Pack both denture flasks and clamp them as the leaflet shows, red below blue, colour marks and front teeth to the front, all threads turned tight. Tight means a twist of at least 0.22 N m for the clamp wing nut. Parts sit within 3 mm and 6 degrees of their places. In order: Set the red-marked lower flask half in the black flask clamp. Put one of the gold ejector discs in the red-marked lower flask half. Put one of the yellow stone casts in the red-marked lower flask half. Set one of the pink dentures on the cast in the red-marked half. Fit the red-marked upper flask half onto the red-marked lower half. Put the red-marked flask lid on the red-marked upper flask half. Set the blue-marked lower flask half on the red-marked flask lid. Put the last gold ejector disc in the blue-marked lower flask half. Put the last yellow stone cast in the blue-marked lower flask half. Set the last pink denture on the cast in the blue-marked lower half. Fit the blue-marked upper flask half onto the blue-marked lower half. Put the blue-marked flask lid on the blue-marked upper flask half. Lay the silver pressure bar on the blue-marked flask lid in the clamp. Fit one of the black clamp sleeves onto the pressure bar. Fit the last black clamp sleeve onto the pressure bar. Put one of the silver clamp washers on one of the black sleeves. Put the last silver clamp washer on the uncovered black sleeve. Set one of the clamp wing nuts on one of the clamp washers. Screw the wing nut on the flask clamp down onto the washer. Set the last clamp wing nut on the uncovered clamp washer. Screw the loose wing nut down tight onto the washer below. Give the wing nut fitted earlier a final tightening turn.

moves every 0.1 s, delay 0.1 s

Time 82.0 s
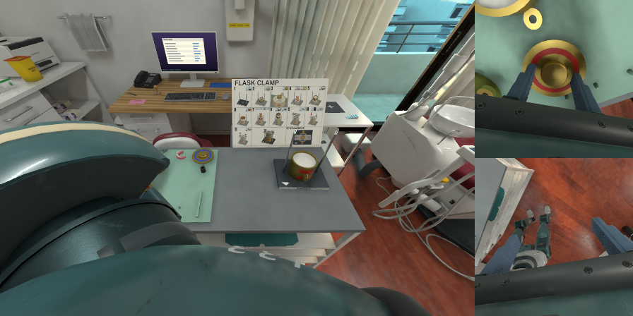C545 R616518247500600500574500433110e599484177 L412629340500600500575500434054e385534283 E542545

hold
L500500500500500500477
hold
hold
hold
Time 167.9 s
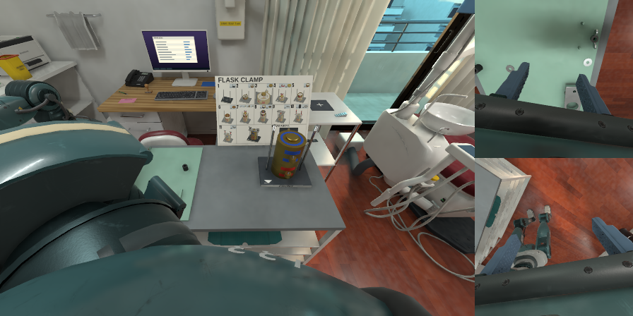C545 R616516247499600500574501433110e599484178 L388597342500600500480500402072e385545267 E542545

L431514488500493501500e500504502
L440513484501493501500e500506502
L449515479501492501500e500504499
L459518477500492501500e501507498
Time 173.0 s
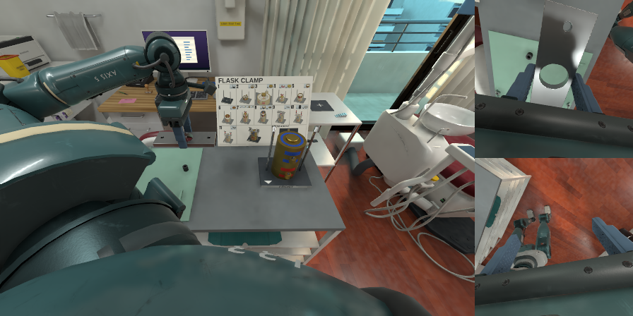C545 R616516247500600500574500433110e599484178 L468576350499600500500500400056e400537322 E542545

L561485512
L560487512
L560489512
L560492512e555492525
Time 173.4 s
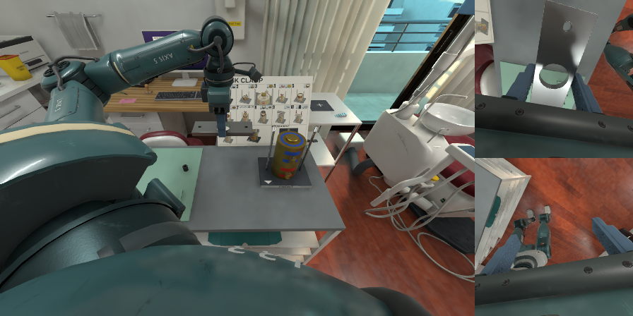C545 R616516247500600500574500433110e599484178 L494571356499600500499500400056e423535343 E542545

L559495512
L557498512
L556501512
L555503512
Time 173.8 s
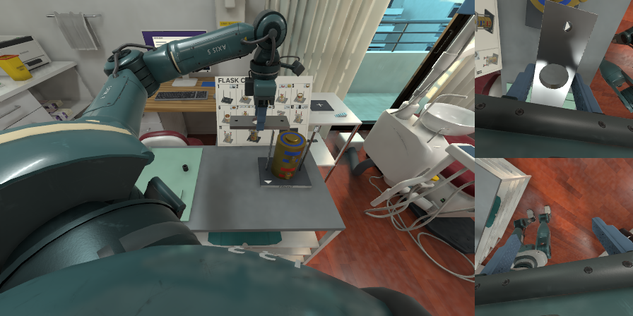C545 R616516247500600500574500433110e599484178 L520570361499600500499500400056e448533352 E542545

L553503511
L545503510500501499500
L534502508
L517500505
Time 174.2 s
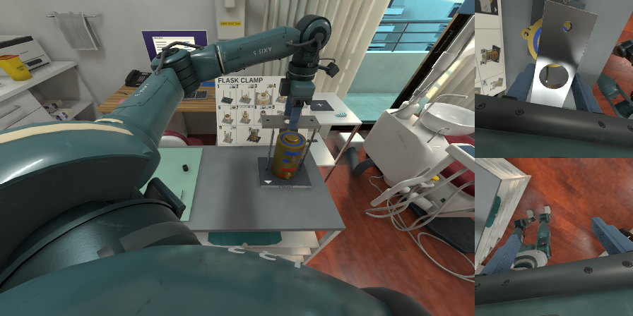C545 R616516247500600500574500433110e599484178 L542572365499600499498499400056e470533353 E542545

L505498503
L499497502
hold
hold
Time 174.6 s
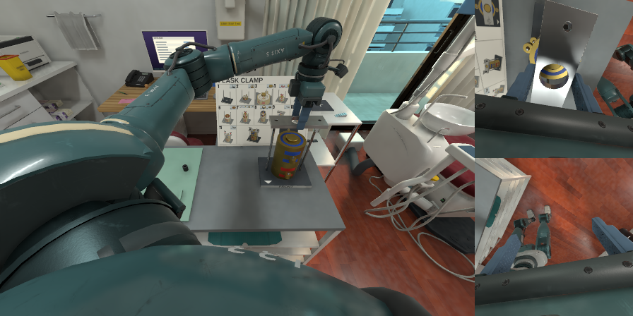C545 R616516247500600500574500433110e599484178 L547573366500600500498500400056e475533352 E542545

hold
hold
L499496500
hold
L500497500
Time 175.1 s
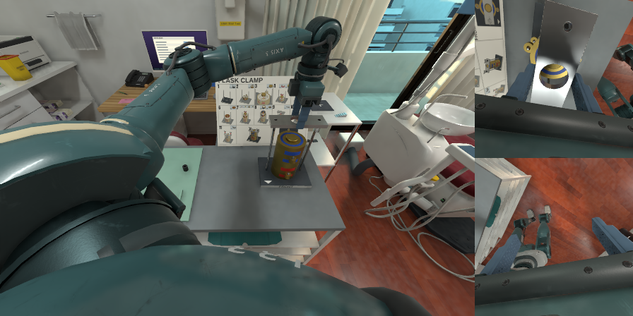C545 R616516247500600500574500433110e599484178 L547572367500600500498500400056e474533352 E542545

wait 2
L500499499
L499501498
L499502499500499500500
L500503500
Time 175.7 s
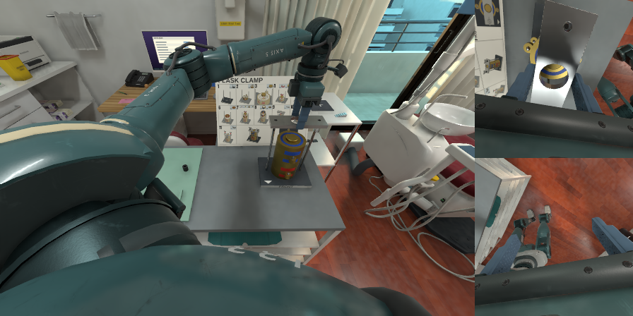C545 R616516247500600500574500433110e599484178 L547573366500600500498500400056e474533352 E542545

L500503500
L500503499
L500503499
L499503500
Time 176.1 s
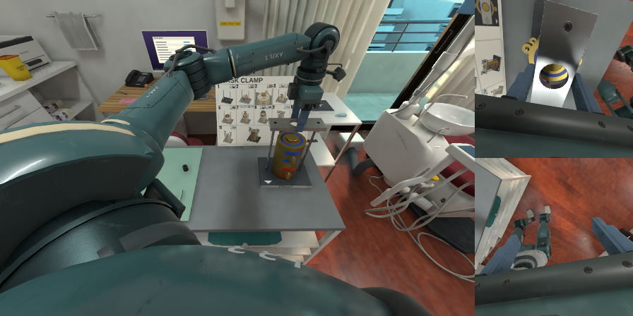C545 R616516247500600500574500433110e599484178 L547575366500600500499500400056e474534353 E542545

L499502500
L500503500
L500503500
L500503500
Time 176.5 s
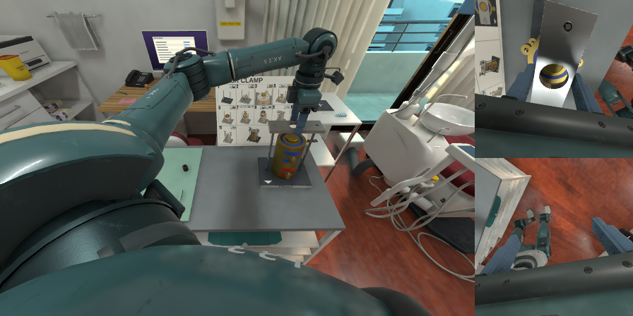C545 R616516247500600500574500433110e599484178 L547578366500600500499500400056e474535353 E542545

L500503500
L499503500
L499502500
L499504500
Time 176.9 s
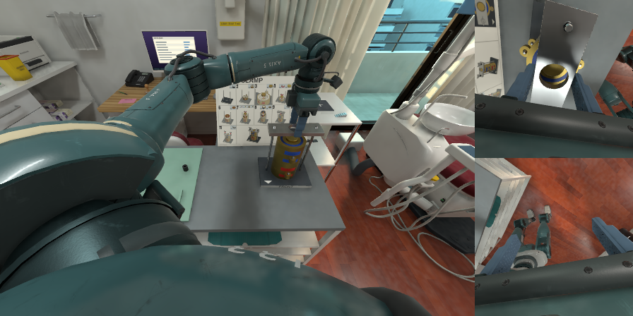C545 R616516247500600500574500433110e599484178 L547580366501600500499500400056e473536353 E542545

L500505500
L500505500
L500505500
L500498500500500500500
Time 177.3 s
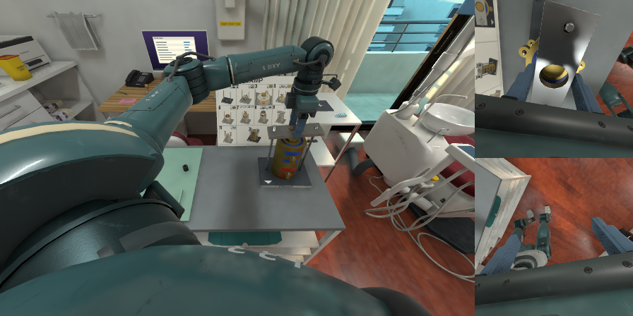C545 R616516247500600500574500433110e599484178 L547581367501600500499500400056e473537353 E542545

L500498500500500501500
hold
hold
hold
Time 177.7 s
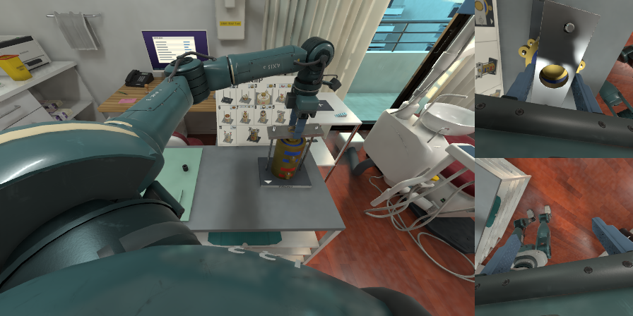C545 R616516247499600500574500433110e599484178 L546581366500600499499499400056e473537353 E542545

hold
hold
L500497500501499500500
L500498500
L500500500
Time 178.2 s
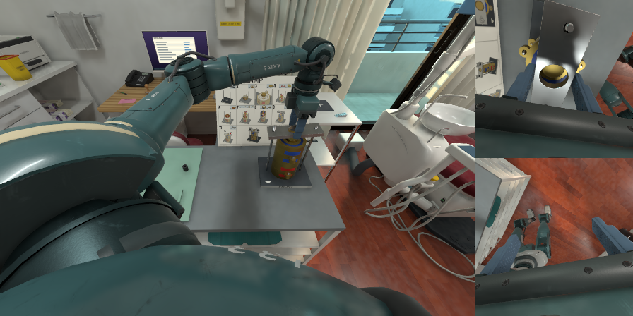C545 R616516247500600500574500433110e599484178 L547581366500600500499500400056e473537353 E542545

L500502500
L500503500500499500500
L500503500
L500504500
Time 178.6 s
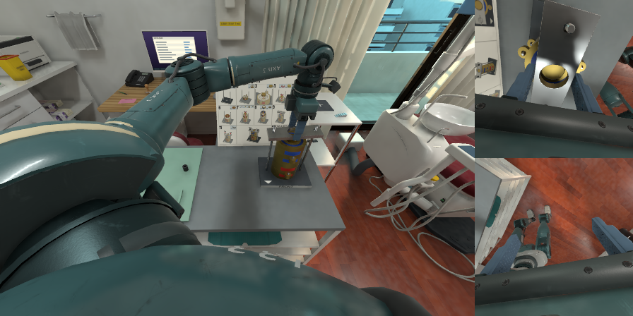C545 R616516247500600500574500433110e599484178 L547583366500600500499500400056e473537353 E542545

L500504500
L500503500
L500503500
L500504500
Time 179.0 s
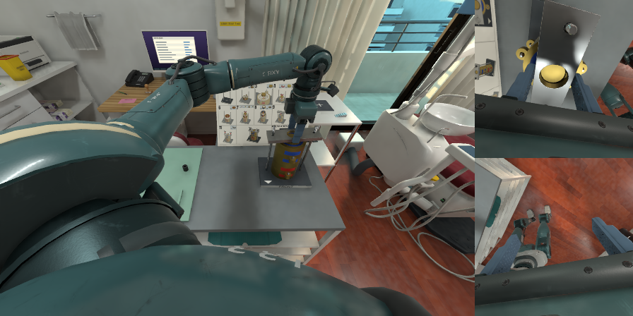C545 R616516247500600500574500433110e599484178 L547586366500600500500500400056e473538353 E542545

L500504500
L500505500
L500507500
L500498500
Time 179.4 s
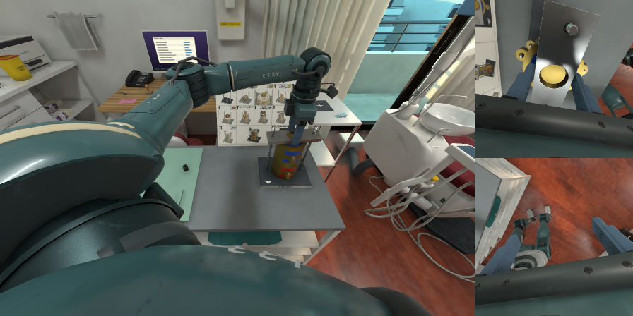C545 R616516247500600500574500433110e599484178 L547587367500600501499501400056e473539353 E542545

hold
hold
hold
hold
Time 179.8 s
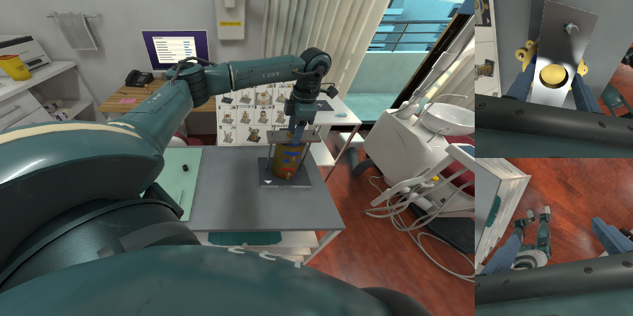C545 R616516247500600500574500433110e599484178 L547587366500600500500500400056e473539353 E542545

hold
L500497501
L500497501500500499500
L500498502
L500500501
L500503501
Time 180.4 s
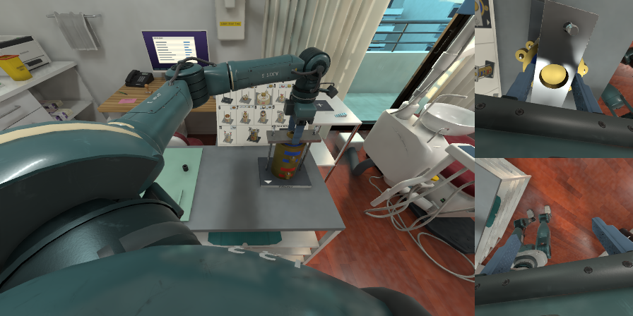C545 R616516247500600500574500433110e599484178 L547587366501600500499500400056e473539353 E542545

L500504501
L500503501
hold
hold
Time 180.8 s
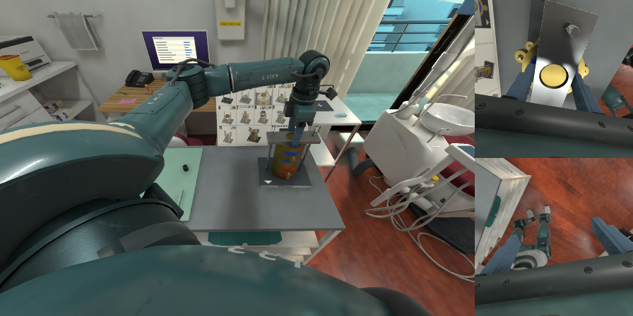C545 R616516247500600500574500433110e599484178 L547588367500600500499500400056e473540353 E542545

L500498500500500500500
hold
hold
hold
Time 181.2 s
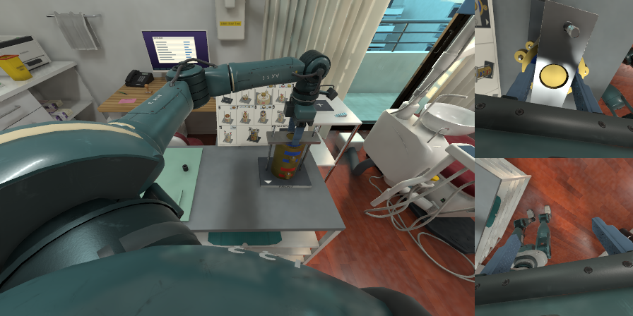C545 R616516247499600500574500433110e599484178 L547588366500600500499500400056e473540353 E542545

L500500500500500500510
hold
hold
hold
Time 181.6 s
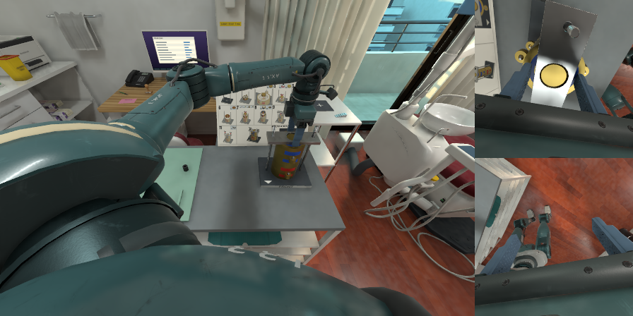C545 R616516247500600500574500433110e599484178 L547588367500600500499500400066e473540353 E542545

hold
L500493500
L499483501
L494469501
L487458500500500500468
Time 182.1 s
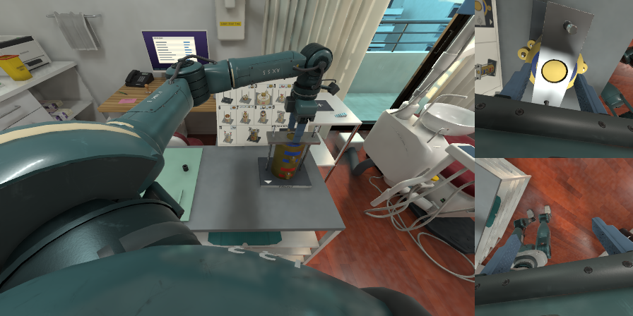C545 R616516247500600500574500433110e599484178 L546583367500600500499500400066e473538353 E542545

L471465500
L452483501
L441497502
L439504501499499500500
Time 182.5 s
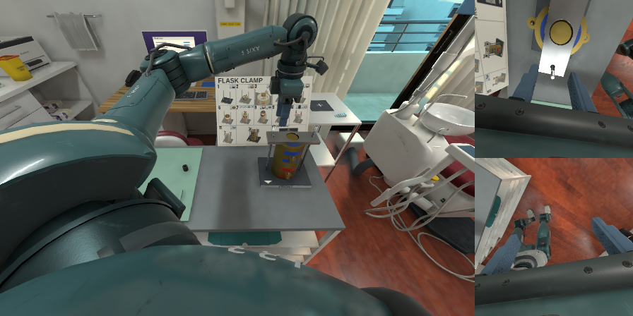C545 R616516247499600500574501433110e599484178 L531571367500600501499501400041e462533354 E542545

L439510500
L440515500
L442521501500500501500
L444525501
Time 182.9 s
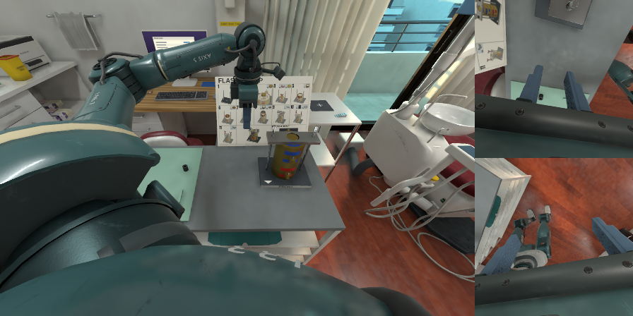C545 R616516247499600500574501433110e599484178 L505576367501600500500500400034e436536349 E542545

L446529501
L447531501500499500500
L448532501
L449532501
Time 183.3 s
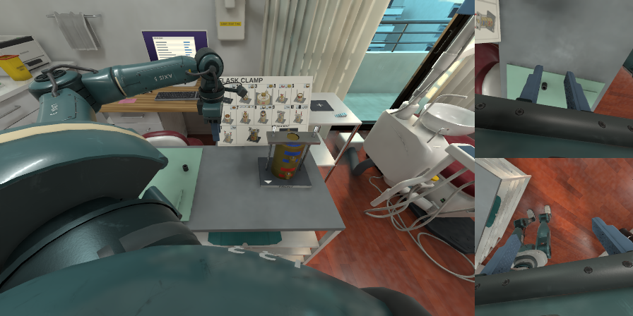C545 R616516247499600500574501433110e599484178 L481589367501600500501500400034e415538337 E542545

L449532501
L449532501
L453536501
L460540501500499501500e487498483
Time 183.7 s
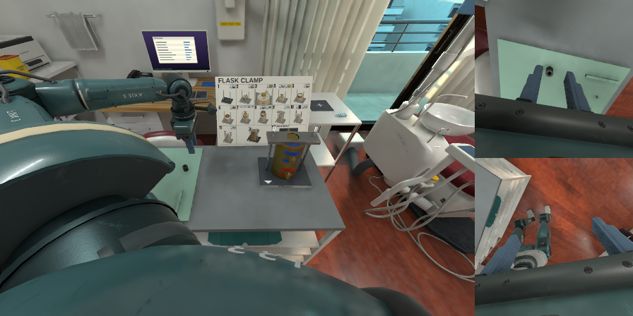C545 R616516247499600500574501433110e599484178 L459603368501600500501500400034e401536324 E542545

L472538500
L486532500
L495521500
hold
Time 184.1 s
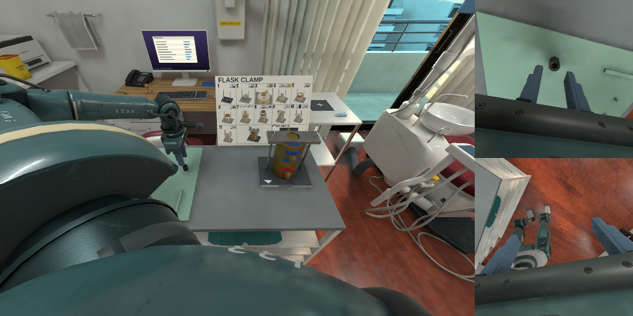C545 R616515247500600500574500433110e599483178 L449618368500600500501500400034e398535319 E542545

hold
hold
L501510500
L501520500
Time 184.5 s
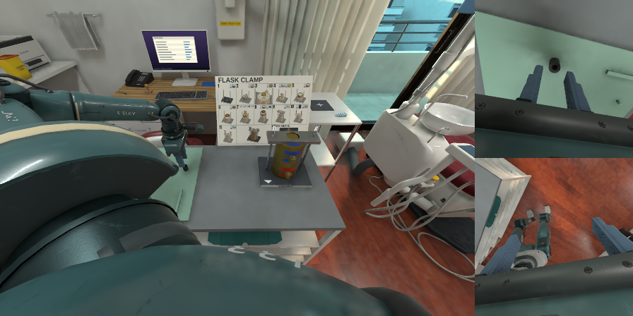C545 R616515247500600500574500433110e599483178 L449619368500600500502500400034e398535320 E542545

L500521500
L499515500
L500507499
L500502499
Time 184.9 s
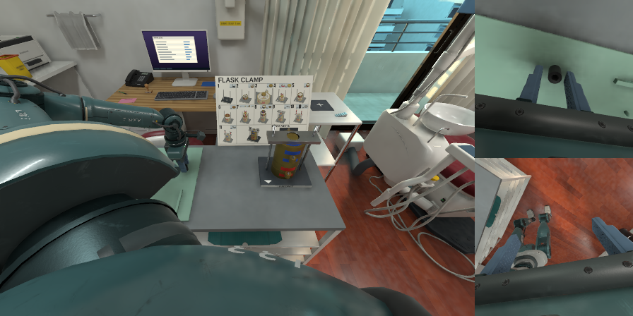C545 R616515247500600500574500433110e599483178 L449627368500600500502500400034e400536323 E542545

hold
L500500500500500500480
hold
hold
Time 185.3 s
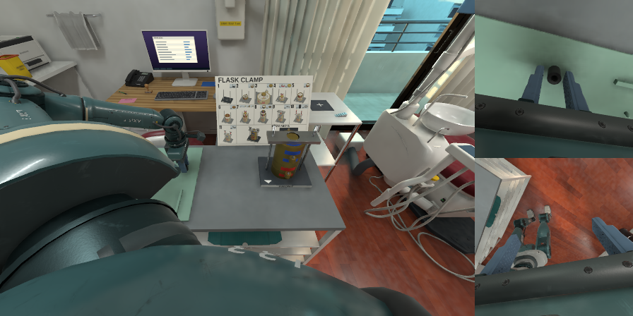C545 R616515247500600500574500433110e599483178 L449627367500600500502500400026e400536323 E542545

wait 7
L500501500
hold
hold
L500488500
L501473500
